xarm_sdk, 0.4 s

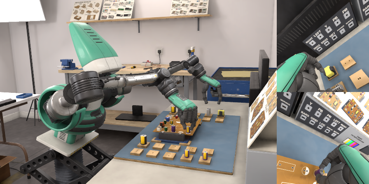R 611 -90 917, 5 -1 -100, 96 -29 5, 4, tips 15 33 124, 16 60 126, 7 45 63, -10 43 56, -22 41 51. L 659 259 938, 3 0 -100, -100 -1 -3, 27, tips 15 -17 124, 15 -76 126, 6 -43 74, -10 -40 66, -21 -39 60. Base. Camera 835 -1153 1282, -37 91 -20, 93 37 -3
right.set_servo_cartesian([611.4, -90.2, 916.6, 177.1, -0.1, 73.1])
right.set_gripper_position(36)
right.move_thumb(15.4, 33.4, 124.3)
right.move_index(16.0, 60.0, 125.6)
right.move_middle(6.5, 44.8, 62.9)
right.move_ring(-10.2, 43.3, 55.7)
right.move_little(-21.7, 41.5, 51.1)
left.set_servo_cartesian([658.8, 258.7, 937.6, -178.5, 0.2, -89.4])
left.set_gripper_position(241)
left.move_thumb(15.1, -17.5, 124.3)
left.move_index(14.9, -76.1, 125.6)
left.move_middle(6.2, -43.2, 74.1)
left.move_ring(-10.1, -40.3, 66.0)
left.move_little(-21.1, -38.9, 59.6)
base.move(0.0, 0.0, 0.0)

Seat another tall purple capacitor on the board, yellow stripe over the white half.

right.set_servo_cartesian([612.9, -92.5, 927.8, 177.1, -0.1, 73.1])
right.set_gripper_position(83)
right.move_thumb(15.2, 29.1, 124.4)
right.move_index(15.0, 64.2, 125.7)
right.move_middle(6.5, 44.3, 63.1)
right.move_ring(-10.4, 42.8, 55.9)
right.move_little(-21.2, 41.4, 51.1)
left.set_servo_cartesian([700.9, 258.8, 912.9, -178.4, 0.3, -89.3])
left.set_gripper_position(242)
left.move_thumb(15.2, -17.3, 124.3)
left.move_middle(6.3, -43.5, 73.7)
left.move_ring(-10.2, -40.5, 65.3)
left.move_little(-21.6, -38.9, 59.8)
base.move(0.1, 0.0, 0.0)
